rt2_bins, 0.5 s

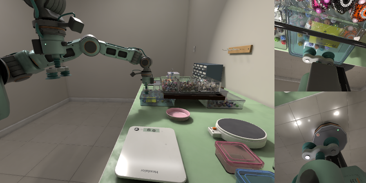R 456 42 234, 0 0 -100, 0 -100 0, 40. L 670 499 62, 0 -1 -100, -1 -100 1, 0. Camera 712 -272 281, -13 96 -26, 99 12 -2

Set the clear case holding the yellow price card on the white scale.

0 128 128 128 128 128 128 0 128 128 120 128 128 128 255
